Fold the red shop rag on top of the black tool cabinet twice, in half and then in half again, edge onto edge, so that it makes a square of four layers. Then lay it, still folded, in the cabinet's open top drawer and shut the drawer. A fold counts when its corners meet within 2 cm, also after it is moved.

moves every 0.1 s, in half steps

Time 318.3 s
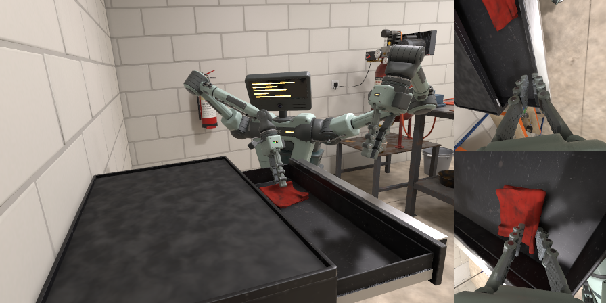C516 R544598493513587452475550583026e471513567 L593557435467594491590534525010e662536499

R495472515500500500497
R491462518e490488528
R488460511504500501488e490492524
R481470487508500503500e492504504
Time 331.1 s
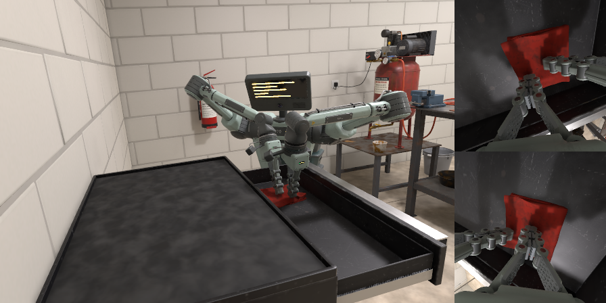C516 R541601483512590458476544587000e473518561 L550599472500597525473476593000e631538483

R500506500 L505510498499502497500
L509508499496502499500
L513506498494500500500e514490509
L518502498494500500500e517484512
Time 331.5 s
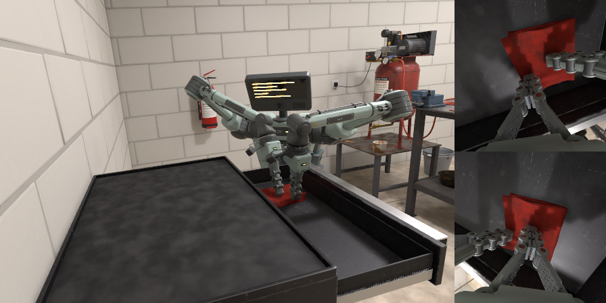C516 R541602483512590458476544587000e473518561 L552601471500598522473479594000e633537483

L519500500494500500500e519486513
L519500500492500499500
L519502500492500499500
L517500500491500501500
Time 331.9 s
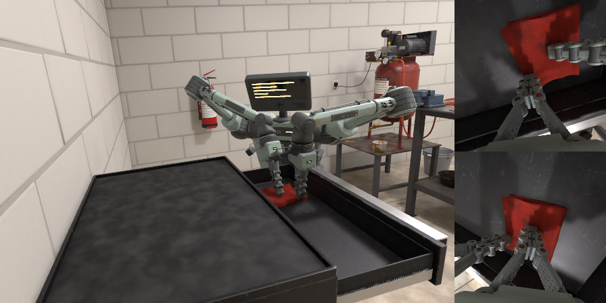C516 R541602483512590458476544587000e473518561 L557601471500599516473485595000e637535486

L517502500491500501500
L517502500494500500500
L515504501495500502500
L508504501496500505500
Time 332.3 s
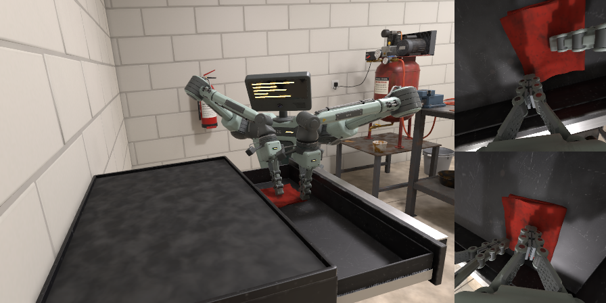C516 R541602483512590458476544587000e473518561 L560602471499599510473490596000e642535488

L504504499499500504500
hold
hold
hold
R500490500 L500486500
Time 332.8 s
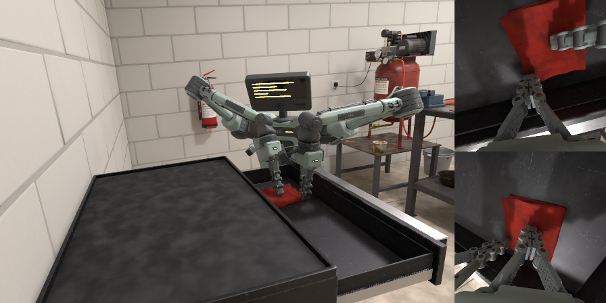C516 R541602483512590458476544587000e473518561 L560602471497599510474490596000e644536488

R501476504 L499472497499506502519
R500462517 L490466492495534502500
R502456530 L480468485493562502539
R501460534 L475474481493576502500
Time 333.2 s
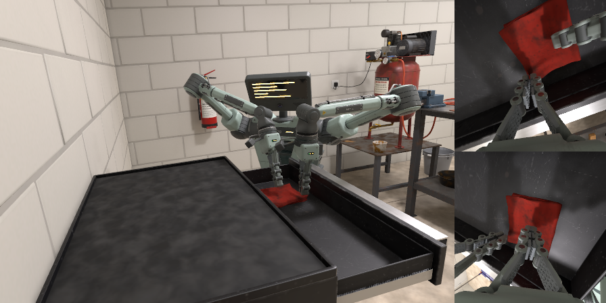C516 R541594487512590458476544586000e471515566 L558595469498600508499492600009e641534488

R502468530 L478482479493582502540e471504486
R503478522 L479492482494586500533e474510484
R500488511 L478502484492586499533
R499496504 L477510486492586499500
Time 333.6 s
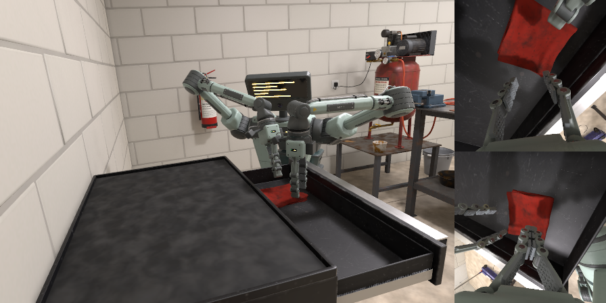C516 R541589492512590458476544586000e470513570 L553593465502600503559497580064e635535485

L479512486492584499516e482494498
L481514487492580499500e485490501
L484512490494570500500e491502497
L491508495496540501500
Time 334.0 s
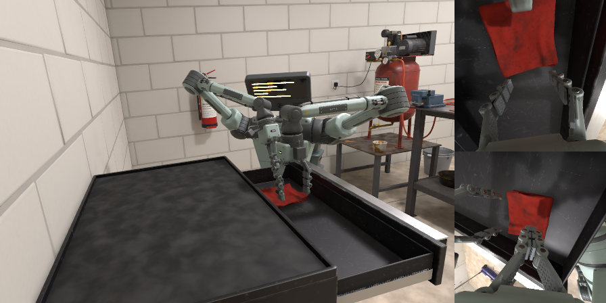C516 R541589492512590458476544587000e470513570 L549596463502600496595499532080e631534484

L496502499497514501500
L500498500
hold
L500502500500498500500
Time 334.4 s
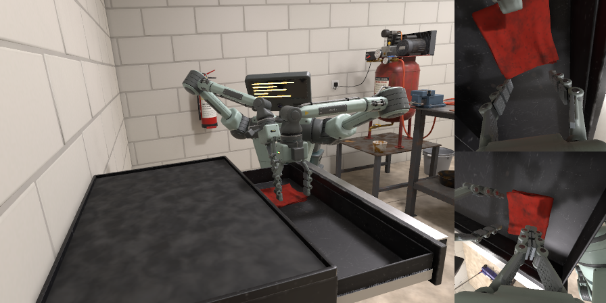C516 R541589492512590458476544587000e470513570 L549596462501600495596500526080e631535484

L499510502500492500500
L499518504498488499500
L499522502498488499500
L499520502498492499500
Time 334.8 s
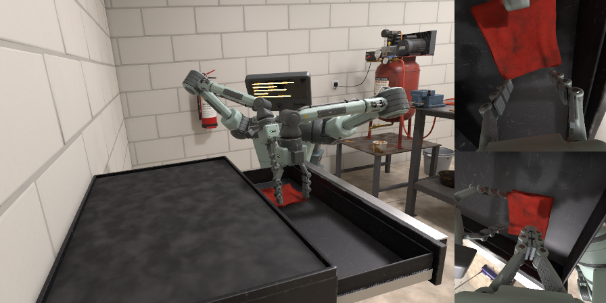C516 R541589492512590458476544587000e470513570 L548600463502600494594500533080e631535484

L497516501
L498512499499498502500
L500512500
L502512501
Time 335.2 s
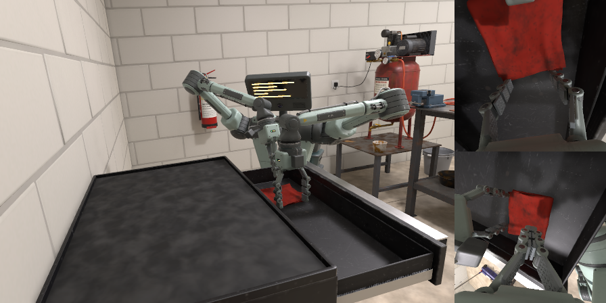C516 R541589492512590458476544587000e470513570 L548603463501600493594501535080e631536483

hold
L500502500
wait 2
L500504500
L500504500501500498503
hold
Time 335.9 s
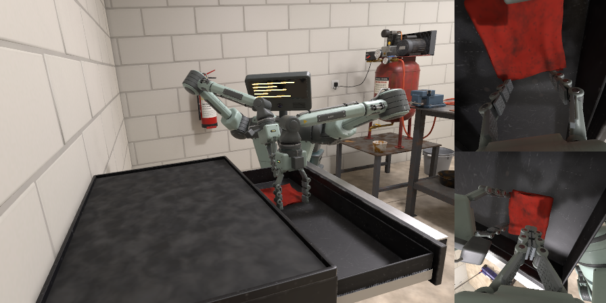C516 R541589492512590458476544587000e470513570 L548603463502600493594501535080e631536483

L500506500500500500507
hold
L500508500
hold
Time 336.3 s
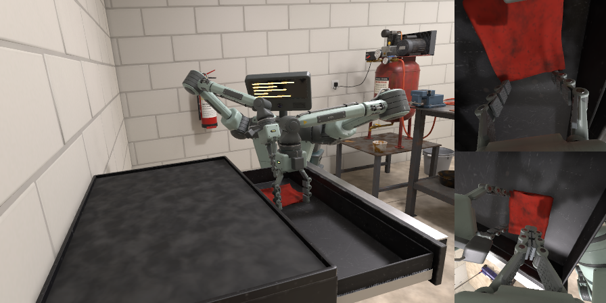C516 R541589492512590458476544587000e470513570 L548604463502600493594501535088e631536483

hold
L500504500500500500503
L500506500500500500506
hold
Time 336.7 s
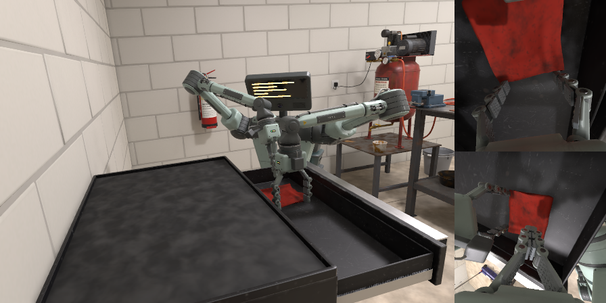C516 R541589492512590458476544587000e470513570 L548604463502600493594501535094e631536483

L500504500
hold
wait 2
L501498498
L501492498
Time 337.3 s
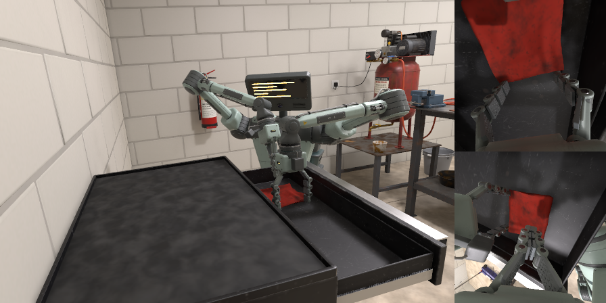C516 R541589492512590458476544587000e470513570 L548604463502600493594501535094e631536483

L503484491
L504474482502502501504
L510462478504506501500
L513454475508510501506
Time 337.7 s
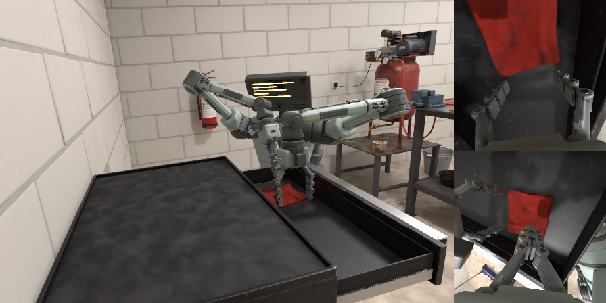C516 R541589492512590458476544587000e470513570 L549599460501600495594501533096e631535484

L512454477508510501500
L511462481506510502500
L506478489504506501500
hold
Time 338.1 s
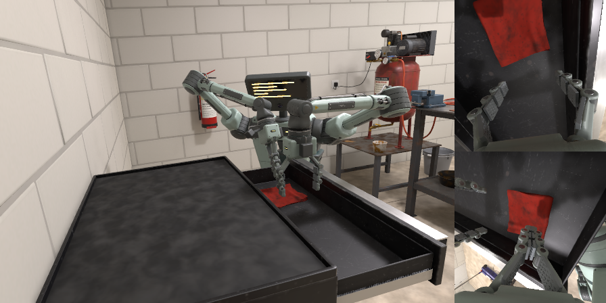C516 R541589492512590458476544587000e470513570 L552590456500600500596500527100e632534484

hold
hold
L509484505499500504490e516504502
L517464512497500508471
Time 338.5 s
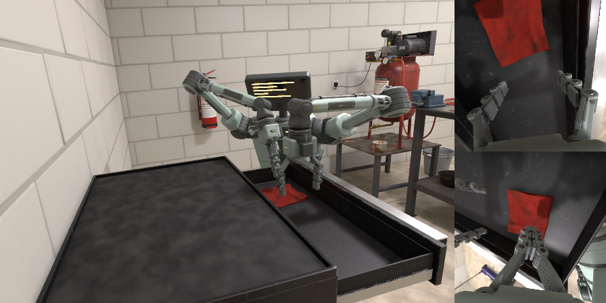C516 R541589492512590458476544587000e470513570 L552589456499600500596501527100e633535484

L527446520495500513500
L535438527495500515460
L545446535495500520460
L552464544496500524460
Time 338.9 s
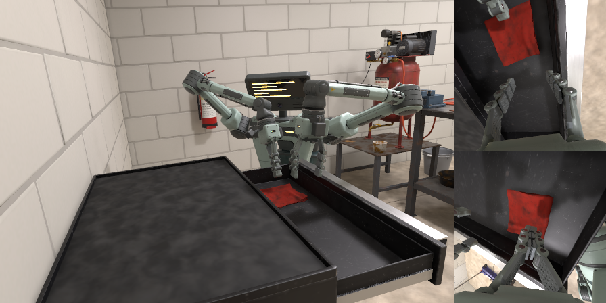C516 R541589492512590458476544587000e470513570 L560577462486599496595514526062e648535490

L557486550495500526467
L558502552493500527463
L562510553493500527500
L561512551495500526482
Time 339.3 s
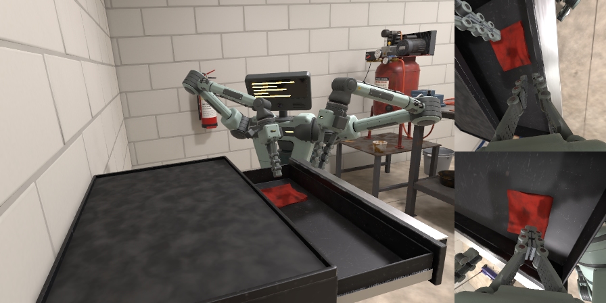C516 R541589492512590458476544587000e470513570 L573576474466593489590536525010e671549501

L547510542497500520500
L534508531497500514500
L517506517
L505502504501502503500
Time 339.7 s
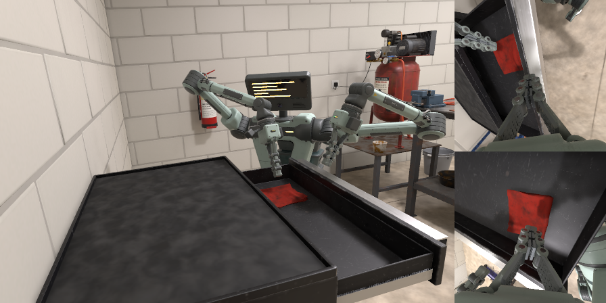C516 R541589492512590458476544587000e470513570 L581578481455588486585547524000e682562510

hold
hold
L492498497505480491500
L480498495512460483500e463448466
